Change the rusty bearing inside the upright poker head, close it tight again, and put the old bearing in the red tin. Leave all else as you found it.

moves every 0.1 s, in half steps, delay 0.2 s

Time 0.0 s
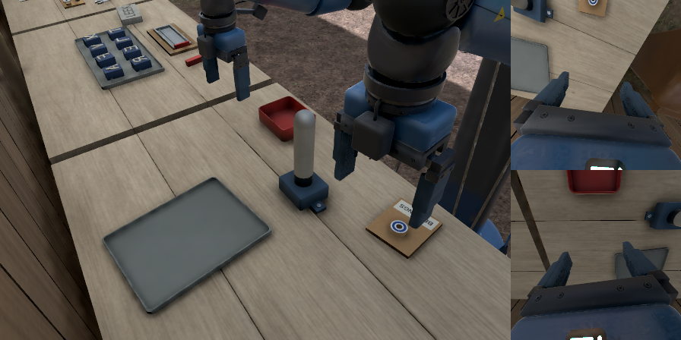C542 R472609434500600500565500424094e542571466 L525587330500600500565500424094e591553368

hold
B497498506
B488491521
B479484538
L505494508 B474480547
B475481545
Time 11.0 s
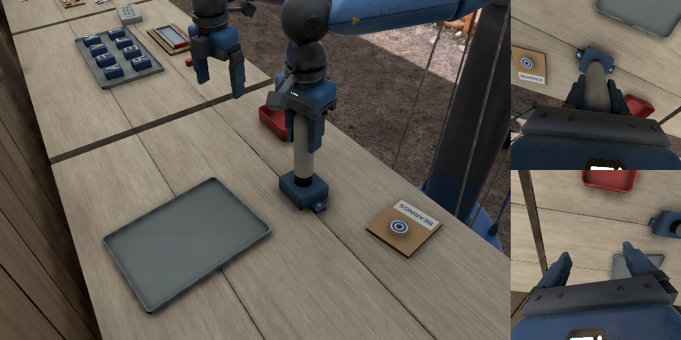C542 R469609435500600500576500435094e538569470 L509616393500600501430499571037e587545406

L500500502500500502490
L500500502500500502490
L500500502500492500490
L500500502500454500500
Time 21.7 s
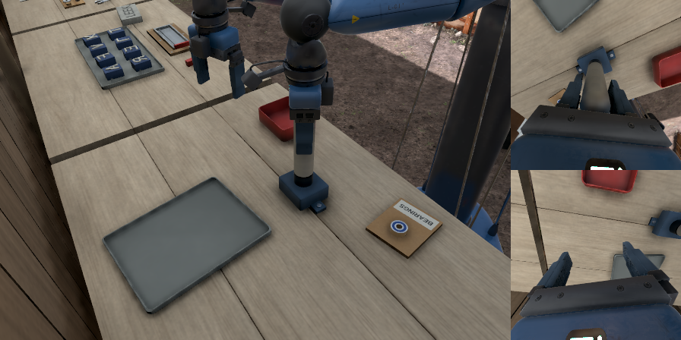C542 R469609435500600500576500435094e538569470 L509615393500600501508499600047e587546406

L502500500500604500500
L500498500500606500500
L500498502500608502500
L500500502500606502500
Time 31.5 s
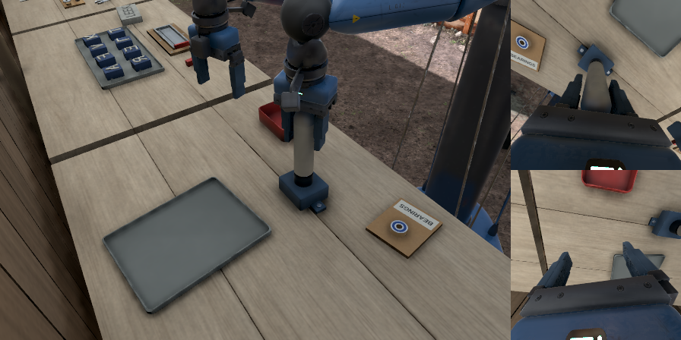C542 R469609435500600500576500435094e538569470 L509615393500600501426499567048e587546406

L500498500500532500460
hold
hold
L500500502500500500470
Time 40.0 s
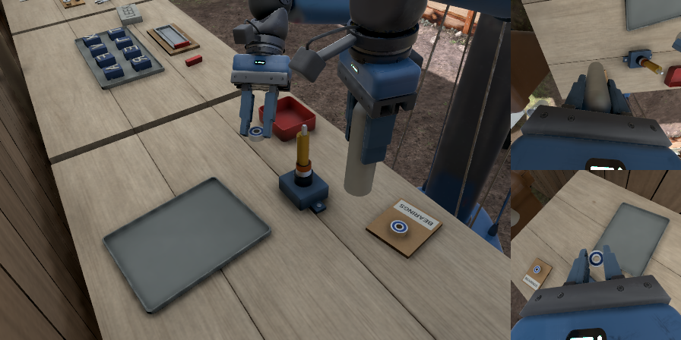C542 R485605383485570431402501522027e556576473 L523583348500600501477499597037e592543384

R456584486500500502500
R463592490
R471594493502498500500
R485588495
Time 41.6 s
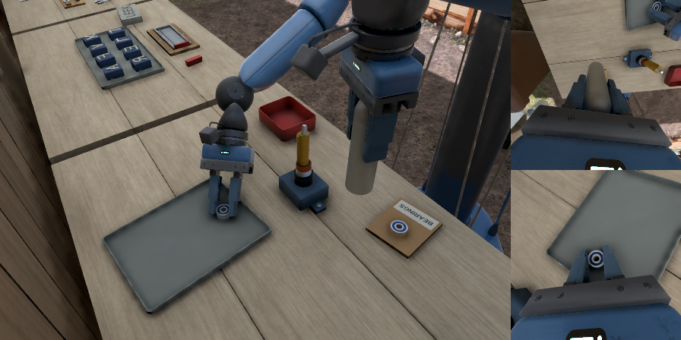C542 R468645377485570431402500521037e533564459 L524583348500600501477499597037e592543384

R504476500
R506442501500500500511
R513412505
R523398512
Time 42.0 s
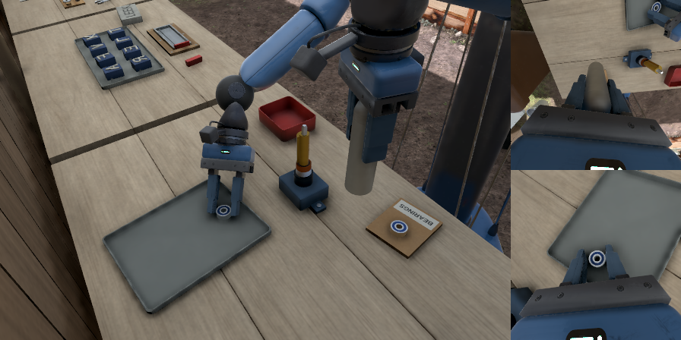C542 R469643377486571431402500521035e535565460 L524583348500600501477499597037e592543384

R538396516
R550402519
R560410520500502498500
R569418523
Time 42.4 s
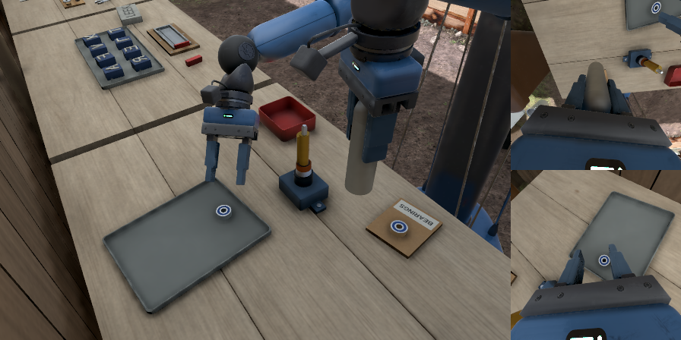C542 R475620380485571431402500521046e549573469 L524583348500600501477499597037e592543384

R579430530500502500500
R590440533
R596458536498502500500
R596480534
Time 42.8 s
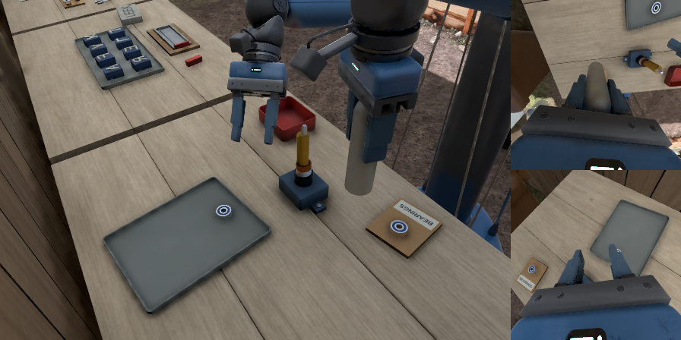C542 R490603386484571431403500523046e562578478 L524583348500600501477499597037e592543384

R573516527500502498500
R544550516
R519574506
R506584501
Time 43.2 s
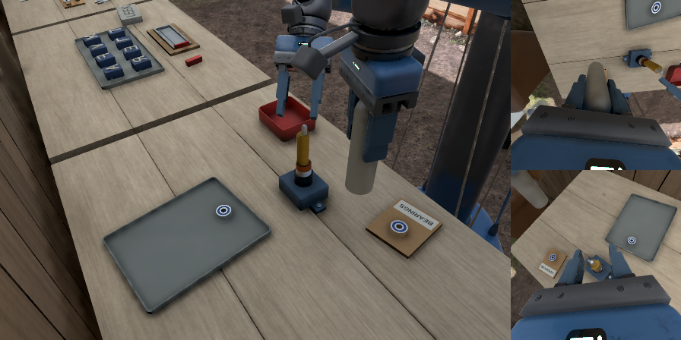C542 R508602392482571431403500525046e574579488 L524583349500600501477499597037e592543384

R502570502
R500544502
R500520502
R502504502
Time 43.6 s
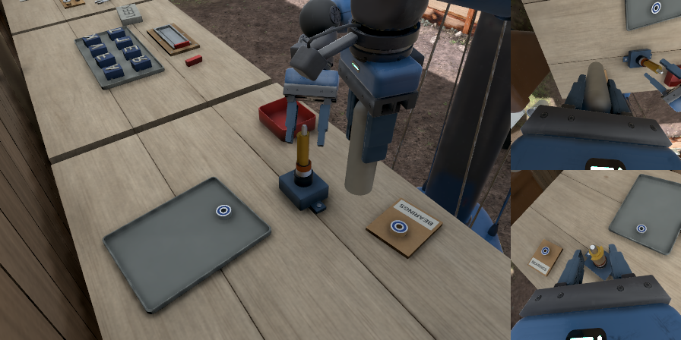C542 R509618392483571431403500525046e576579490 L524583348500600501477499597037e592543384

hold
hold
R498500502
R496498502500500500460
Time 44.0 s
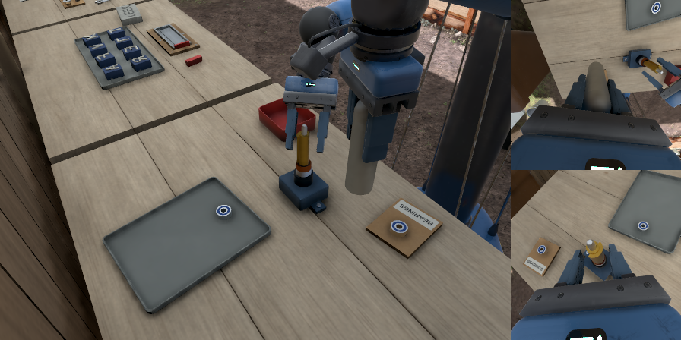C542 R509620392483571431403500525046e576579490 L524583348500600501477499597037e592543384

R498498502500500500460
R500498500500500500460
hold
hold
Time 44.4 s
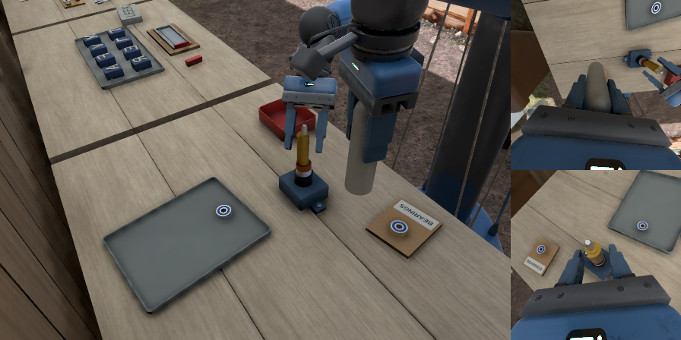C542 R508620393483571431403500525046e575579489 L524583348500600501477499597037e592543384

R502498502500500500463
hold
hold
R502494502
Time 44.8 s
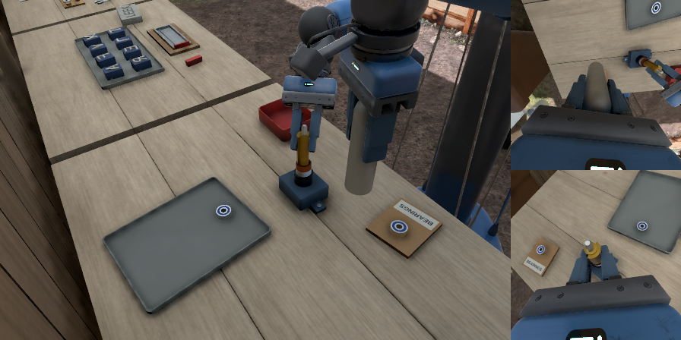C542 R508620393483571431403500525022e575579489 L524583348500600501477499597037e592543384

R502472502
R502446502
R502424502
R502414502
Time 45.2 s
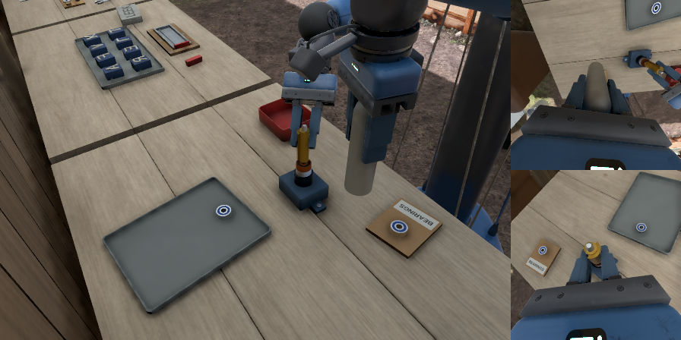C542 R508616393483571432403500525022e575579489 L524583348500600501477499597037e592543384

R502412502
R498420502500502502500
R474438501500508502500
R443460498500514500500
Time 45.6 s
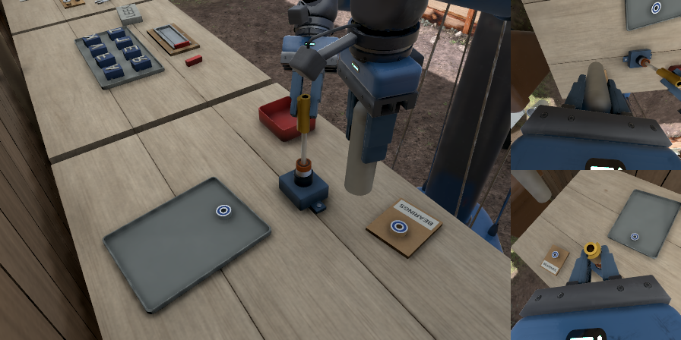C542 R508597393482571432403500525022e573579487 L524583348500600501477499597037e592543384

R417490496502520498500
R403516496502524500500
R401534496500524500500
R407546499500524502500
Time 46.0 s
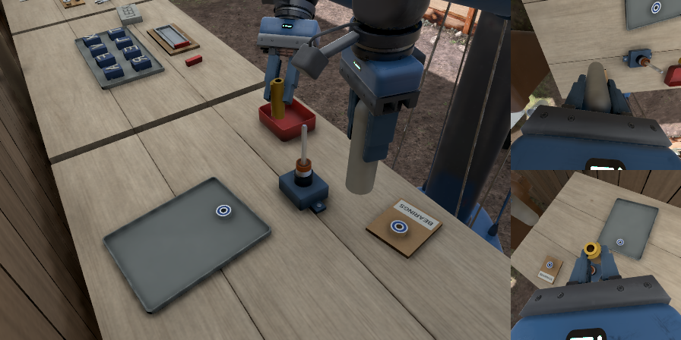C542 R492594392474572436408500538022e564578479 L524583348500600501477499597037e593543384

R418556500500522502500
R426566500498520502500
R434574499498518502500
R442582500498516502500
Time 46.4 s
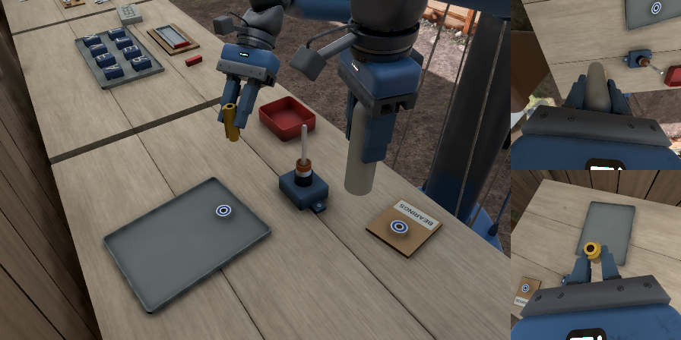C542 R474604391465572440414500551022e558577476 L524583348500600501477499597037e592543384

R452590501498512502500
R464592502498510502500
R478588502
R492580503500504500500
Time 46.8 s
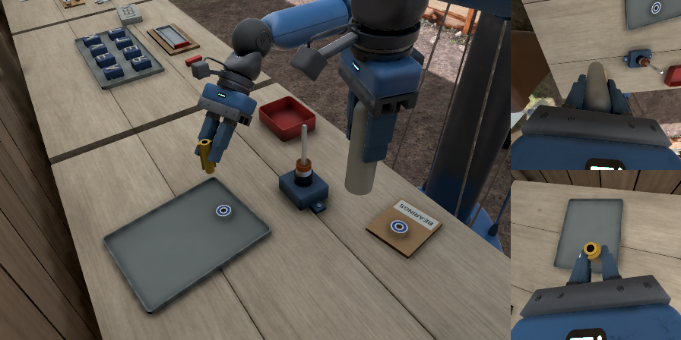C542 R461626391457571444421500561022e551574471 L524583348500600501477499597037e592543384

R500558502
R504538502
R502518502
hold
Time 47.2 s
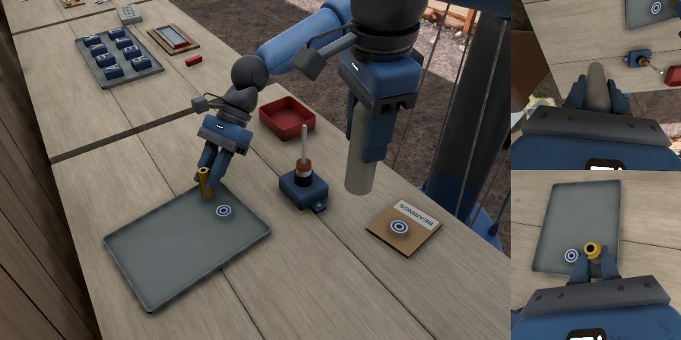C542 R460638391456571445422500562022e548573469 L524583348500600501477499597037e592543384

R502500502
hold
R502502502500500500525
hold
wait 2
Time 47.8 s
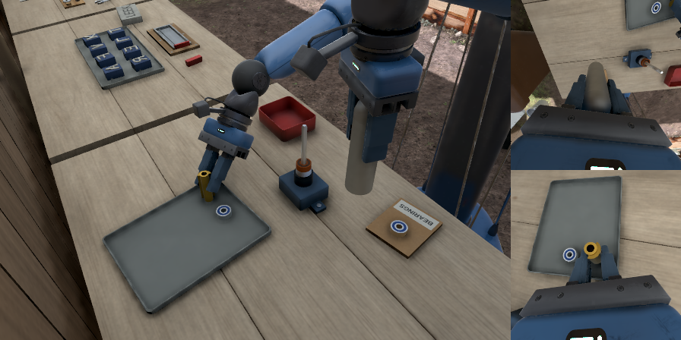C542 R460640391456570444422500562022e547572468 L524583348500600501477499597037e592543384

R500498500
hold
R502492500
R502468500
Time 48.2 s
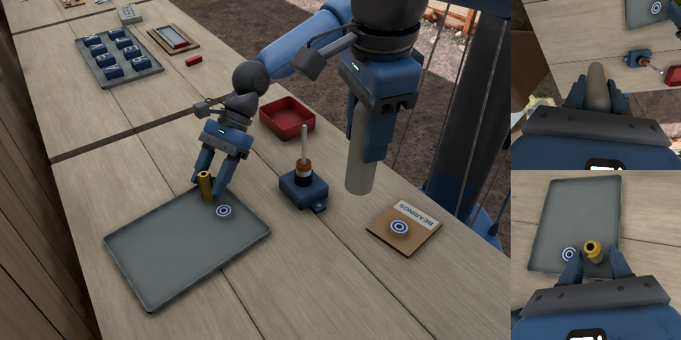C542 R460640391456571445422500562047e547572468 L524583348500600501477499597037e592543384

R502440502
R504414502500498500500
R510400501500496500500
R530400501500492500500
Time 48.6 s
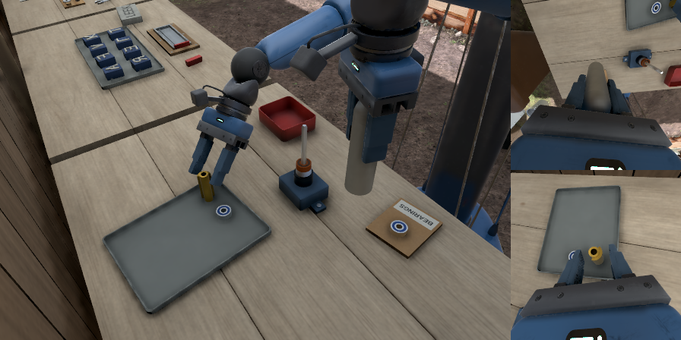C542 R460628391456571444421500562047e550574470 L524583348500600501477499597037e592543384

R554408500502488500500
R574420498502482500500
R588430497502478498500
R598444498500474498500
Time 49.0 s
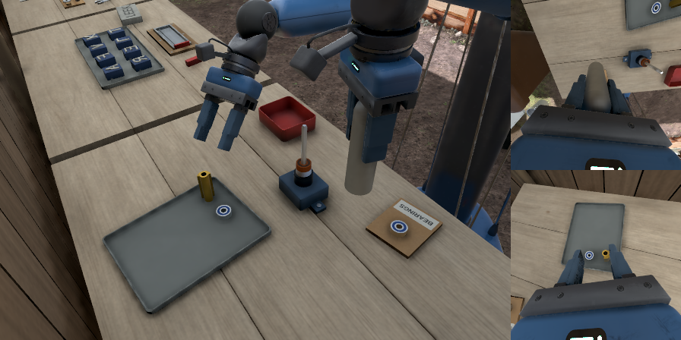C542 R468610391460571442417500556047e554575473 L524583348500600501477499597037e592543384

R606458499500472500500
R610474499498472500500
R610488499498472500500
R594512498498476500500
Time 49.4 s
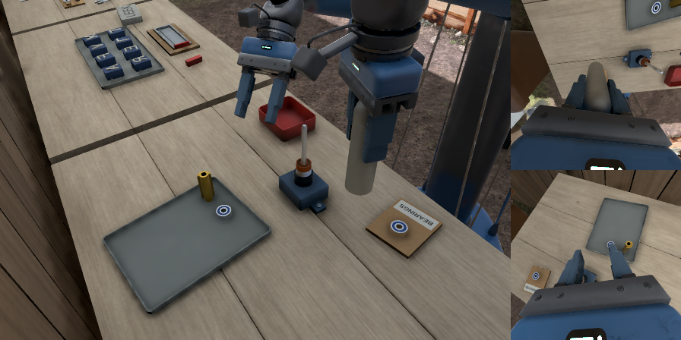C542 R493599391473572435407500538047e566578481 L524583348500600501477499597037e592543384

R570536499498482500500
R538566500
R514590501498496498500
R502596500
